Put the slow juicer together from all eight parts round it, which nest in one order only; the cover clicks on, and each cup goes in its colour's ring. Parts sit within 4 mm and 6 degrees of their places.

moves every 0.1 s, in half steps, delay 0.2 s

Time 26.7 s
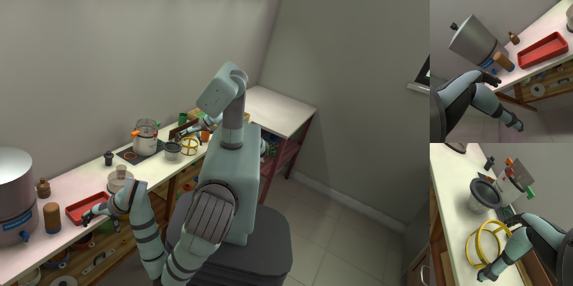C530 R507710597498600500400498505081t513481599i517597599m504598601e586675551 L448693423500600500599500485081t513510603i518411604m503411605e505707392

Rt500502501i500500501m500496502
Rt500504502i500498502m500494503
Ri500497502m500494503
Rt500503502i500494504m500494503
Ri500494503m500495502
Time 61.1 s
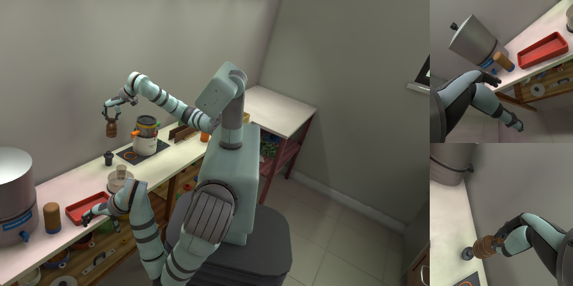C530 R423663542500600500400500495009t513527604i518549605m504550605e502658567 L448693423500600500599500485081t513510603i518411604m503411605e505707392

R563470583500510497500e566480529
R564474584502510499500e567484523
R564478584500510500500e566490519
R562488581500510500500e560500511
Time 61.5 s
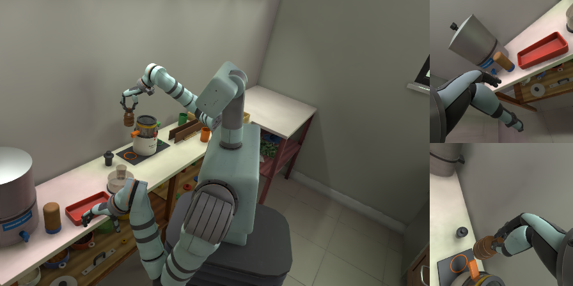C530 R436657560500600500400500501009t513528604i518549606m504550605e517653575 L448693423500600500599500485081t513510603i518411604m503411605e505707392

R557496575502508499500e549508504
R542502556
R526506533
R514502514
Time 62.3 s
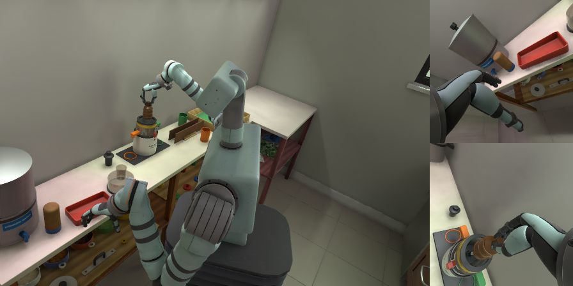C530 R451657581500600500400500508009t513528604i518549606m504550605e534655578 L448693423500600500599500485081t513510603i518411604m503411605e505707391

hold
hold
R502496496
R501496494
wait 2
R502502499
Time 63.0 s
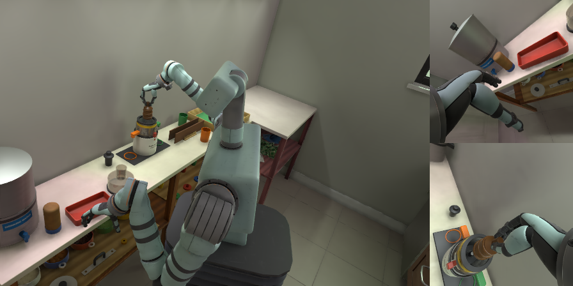C530 R451657580500600500400500508009t513528604i518549606m504550605e534655578 L448693423500600500599500485081t513510603i518411604m503411605e505707391

R500510500
R501520502498500501500
R503526500496500501500
R503530500
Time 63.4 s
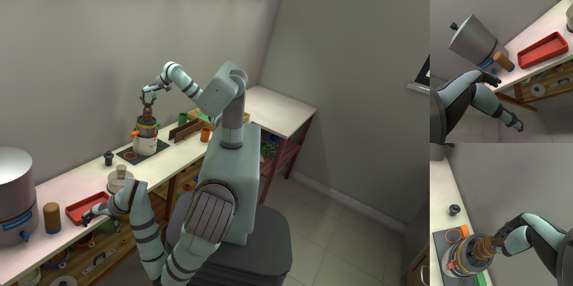C530 R451659581500600500400500508009t513528604i518549606m504550605e534656577 L448693423500600500599500485081t513510603i518411604m503411605e505707391

R503530500498500501500
R503532500496500501500t500510497i500493498e500534487
R503530500e497532487
R502524499
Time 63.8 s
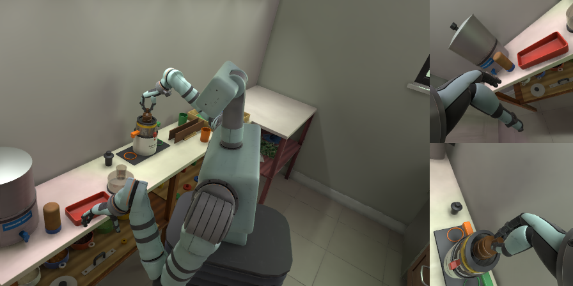C530 R451666581499600497400499508009t513528604i518549606m504550605e535661575 L448693423500600500599500485081t513510603i518411604m503411605e505707391

R502518499500500500500
R502516499
R502516499
R503514498498500501500
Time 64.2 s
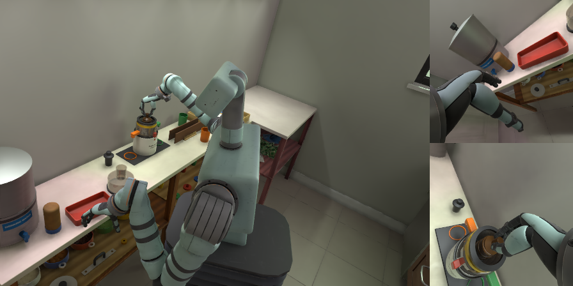C530 R451673582499600495400500507009t513528604i519548606m504550605e535667573 L448693423500600500599500485081t513510603i518411604m503411605e505707391

R502512496
hold
R502500499
hold
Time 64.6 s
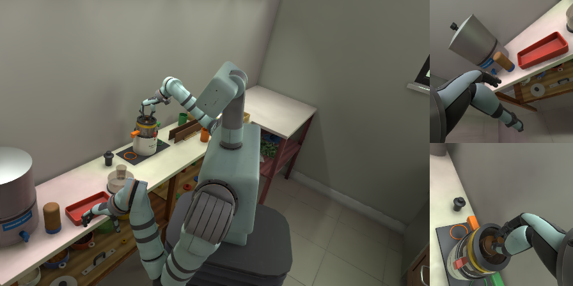C530 R451676581499600494400499507009t513527604i518548606m504550605e536670572 L448693423500600500599500485081t513510603i518411604m503411605e505707391

hold
Rt500505499i499497499m500498500
Rt500501500i500500501m500499500
Rt500499500i500501500m500501500
Rt500499500i500502500m500502500
Rt500498499i500503499m500503499
Rt500498500i500504500m500504500
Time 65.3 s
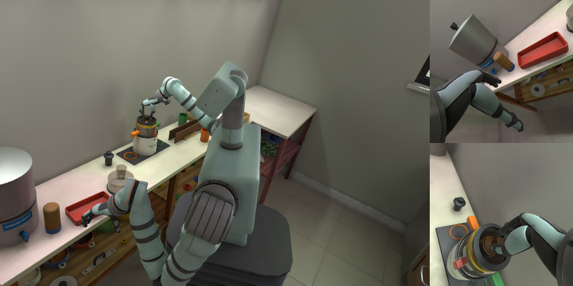C530 R451676582499600494400499507011t513526605i518549606m504550605e536670572 L448693423500600500599500485081t513510603i518411604m503411605e505707391

Rt500492500i500510500m500508500
Rt500493500
Rt500495500
Rt500499500i499502499
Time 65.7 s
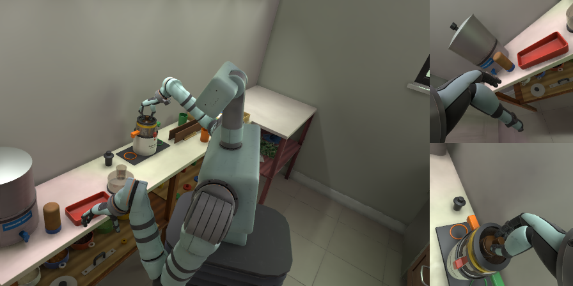C530 R451676582499600494400499507019t513523604i518553606m504555605e536670571 L448693423500600499599500485081t513510603i518411604m503411605e505707391

hold
Rt500501500
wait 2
R502482499
R503470498
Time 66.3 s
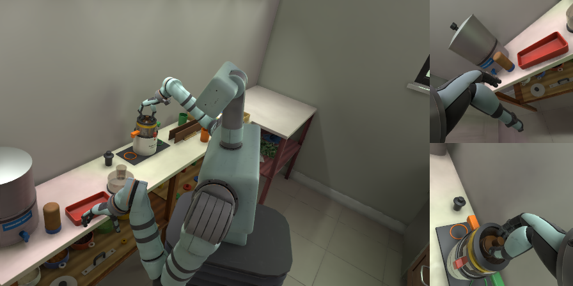C530 R451676582499600495400499507028t513519604i517559605m504560605e536670571 L448693423500600500599500485081t513510603i518411604m503411605e505707391

R501466489
R498466476t500497500i500503500m500503500
R496472450500498500500t500491500i500509500m500509500e491488505
R495482423502496499500t500487500i500513500m500512500e488494502
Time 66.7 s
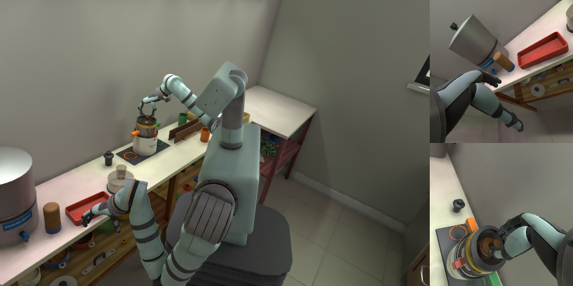C530 R451673581499600495400499508028t513519604i517559605m504560605e536666573 L448693423500600500599500485081t513510603i518411604m503411605e505707391

R492494407503494500500e487498500
R490504401501492502500e483502498
R490514401500492500500e478508495
R491518402500492500500e473510491
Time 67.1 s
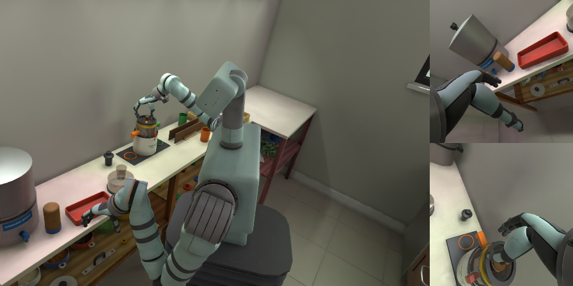C530 R449669566499600496400499505049t513509605i517571605m503570605e534664574 L448693423500600499599500485081t513510603i518411604m503411605e505707391

R491522402500490500500e468514489
R491526402500490500500e463518486
R491530402502492499500e458522480
R491532402503492500500e454526475
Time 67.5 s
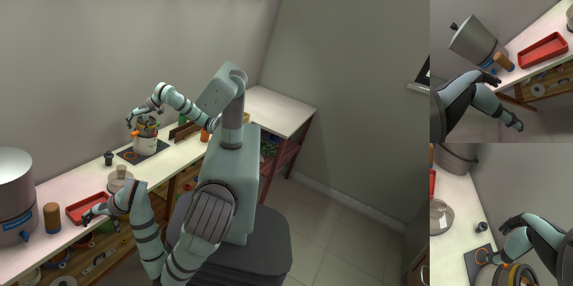C530 R447673545500600497400500499054t513506604i517573605m503572605e528666573 L448693423500600499599500485081t513510603i518411604m503411605e505707392

R491532405501492502500e455530469
R491536408500492500500e454534465
R491538412500492500500e458536460
R493538421500492500500e465538459
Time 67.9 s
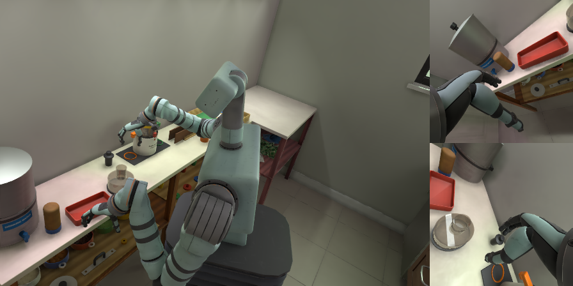C530 R444681525500600500400500493054t513506604i517573605m503572605e519671568 L448693423500600499599500485081t513510603i518411604m503411605e505707391

R497528441e477530465
R500518464e489522476
R501508482e496512488
hold
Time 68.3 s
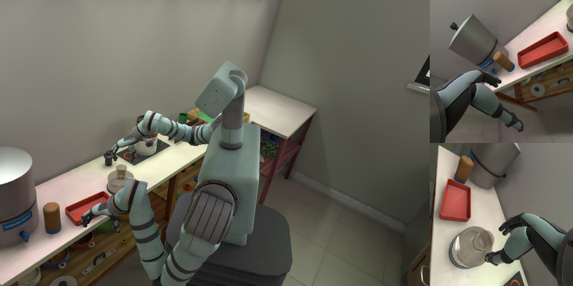C530 R443689509500600500401500488054t513506604i517573605m503572605e511678559 L448693423500600500599500485081t513510603i518411604m503411605e505707391

R502498499
R502498499
hold
hold
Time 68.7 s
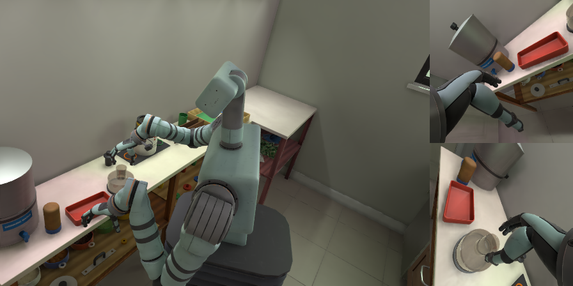C530 R442691506500600500401500488054t513506604i517573605m503572605e510680558 L448693423500600500599500485081t513510603i518411604m503411605e505707391

R498508497501500502500
R493522498
R496532498
R502538499
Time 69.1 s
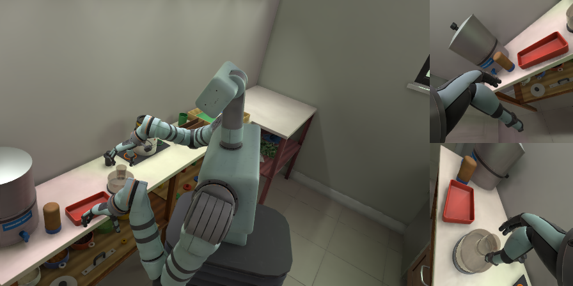C530 R442692506500600500401500488054t513506604i517573605m503572605e511680557 L448693423500600500599500485081t513510603i518411604m503411605e505707391

R502536499
R502528499
R502514499
hold
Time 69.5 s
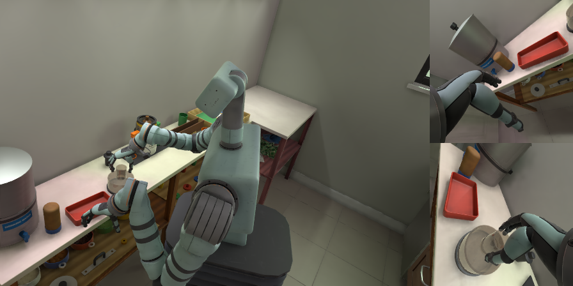C530 R441701506500600500401500488054t513506604i517573605m503572605e514684555 L448693423500600500599500485081t513510603i518411604m503411605e505707391

hold
Rt500504500i500496500m500497500
Rt500506500i500494500m500495500
Rt500506500
Rt500505500i500495500m500495500
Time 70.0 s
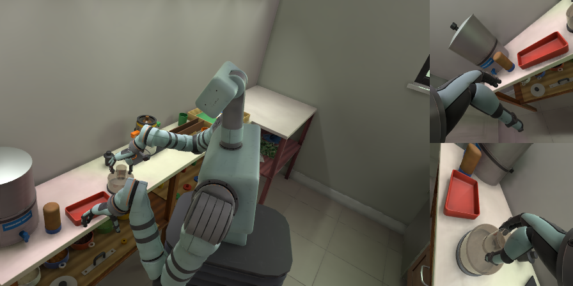C530 R441702506500600500401500488051t513508604i517571605m503571605e516685555 L448693423500600500599500485081t513510603i518411604m503411605e505707391

Rt500504500i500495500m500495500
Rt500504500m500495500
Rt500499500i500498500m500498500
Rt501513498i500493499m500497499
Rt502527493i500484497m500492498
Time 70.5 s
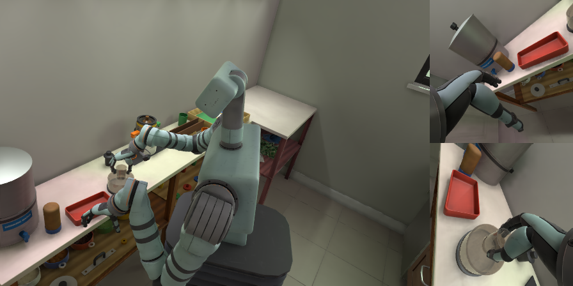C530 R441702506500600500401500488040t513512605i517564605m503564605e516685555 L448693423500600500599500485081t513510603i518411604m503411605e505707391

Rt503538486i500477493m500488496
Rt503535487
R502490499t503536486i499475492m501485495
R503482498
R502472499
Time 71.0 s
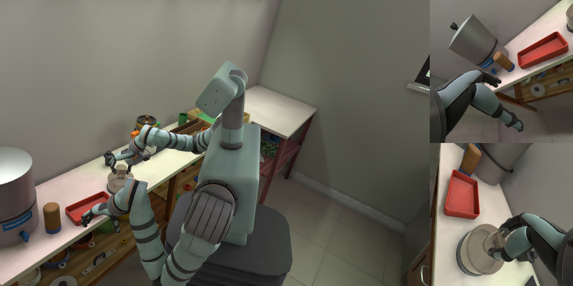C530 R441702506500600500401500488035t513516604i519563605m503564605e516685555 L448693423500600500599500485081t513510603i518411604m503411605e505707391

R502464499t504536486m500485496
R502462499
R502468499
R502480499
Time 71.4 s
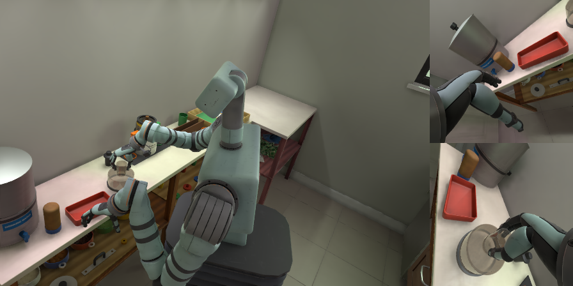C530 R441697506500600500401500488035t512516604i519562605m504564605e513683556 L448693423500600500599500485081t513510603i518411604m503411605e505707391

hold
hold
hold
hold
R502482503t506536485
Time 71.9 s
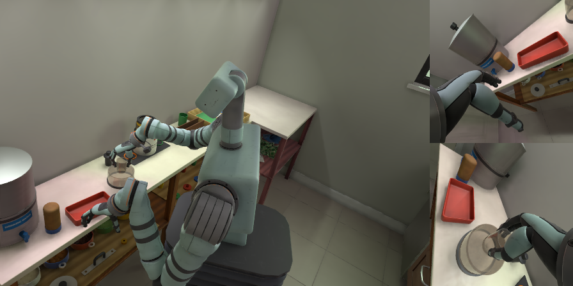C530 R441694506500600500401500488035t512516604i519562605m504564605e511681557 L448693423500600500599500485081t513510603i518411604m503411605e505707391

R503466510e492486509
R506444526e491470520
R507426541
R510418554
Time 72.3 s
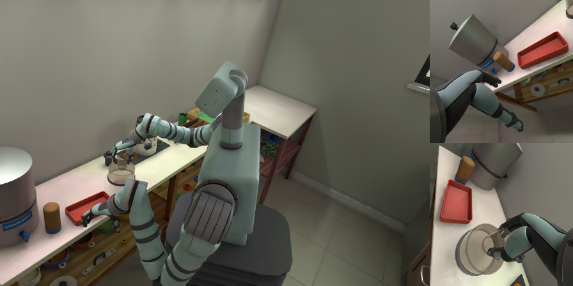C530 R442689508500600500401500488035t514516604i519562605m503563605e510679558 L448693423500600500599500485081t513510603i518411604m503411605e505707391

R510418564
R510424571e521446539
R511428575e528456532
R512434580e531460529
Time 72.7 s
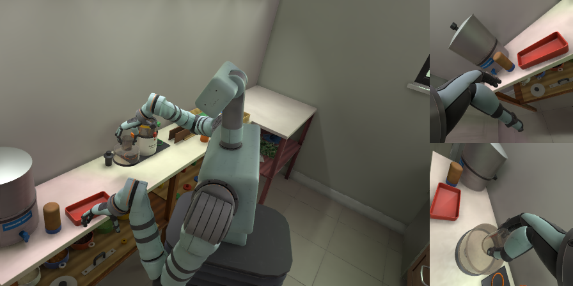C530 R443672521500600500401500488034t515516604i519562605m503563605e511667568 L448693423500600500599500485081t513510603i518411604m503411605e505707391

R512440582e533464525
R512446585e532472521
R513448587e530476515
R514456591e526482510
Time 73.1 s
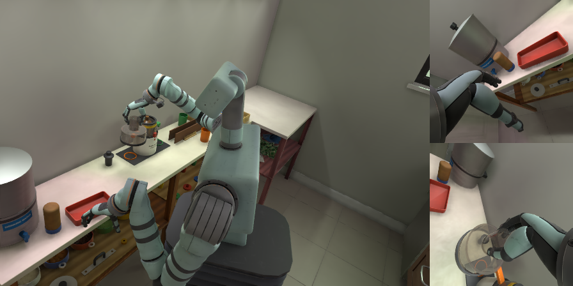C530 R445659539500600500401500488034t515516604i519562605m503563605e519658574 L448693423500600500599500485081t513510603i518411604m503411605e505707392

R515460593e522486508
R515470596e515492506
R513478597t502536486e511496504
R513490590e506502501
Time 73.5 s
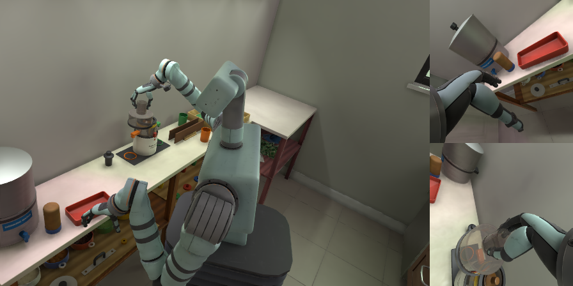C530 R448651557499600499401499488034t515516604i519562605m503563605e525653577 L448693423500600500599500485081t513510603i518411604m503411605e505707391

R511502578e503508498
R508508552
R506508526
R503504510
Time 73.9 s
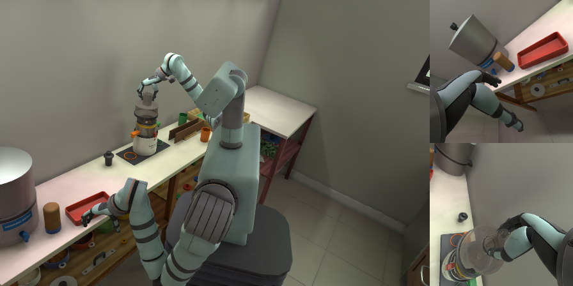C530 R451649579499600499401499488034t514516604i519562605m503563605e527654577 L448693423500600500599500485081t513510603i518411604m503411605e505707391

R502500503
hold
hold
hold
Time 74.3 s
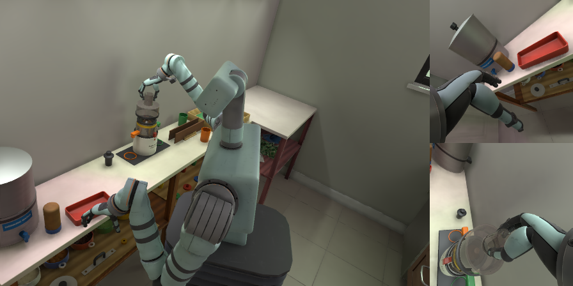C530 R451650582500600500401500488034t514516604i519562605m503563605e527655577 L448693423500600500599500485081t513510603i518411604m503411605e505707391

R503504498
R503514498
R503522498
R503530498503500500500
R502534496e497536487
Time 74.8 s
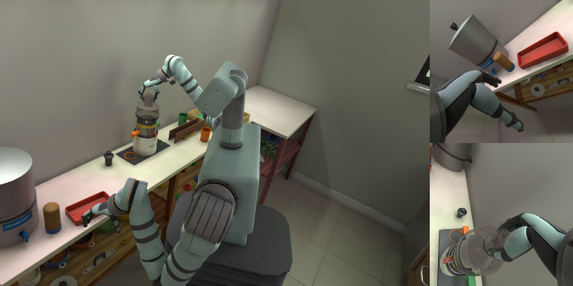C530 R451652582500600500401500488034t514516604i519562605m503563605e528656576 L448693423500600500599500485081t513510603i518411604m503411605e505707391

R502532496e496534485
R502524496502504499500e500524490
R502514496502510499500
R502510496500518500500
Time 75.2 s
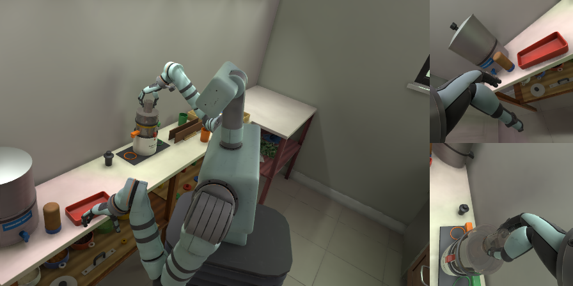C530 R451660582500600501401500488034t514516604i519562605m503563605e528663574 L448693423500600500599500485081t513510603i518411604m503411605e505707391

R502506499500524500500
R502506499500520500500
R502508499501512502500
R502512499500506500500
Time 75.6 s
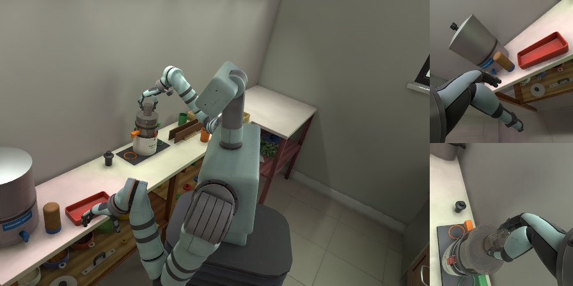C530 R451664581500600501400500501035t513516604i519562605m503563605e530666573 L448693423500600500599500485081t513510603i518411604m503411605e505707392

R502518499
R500524500
R500530500
R501534502e499528486
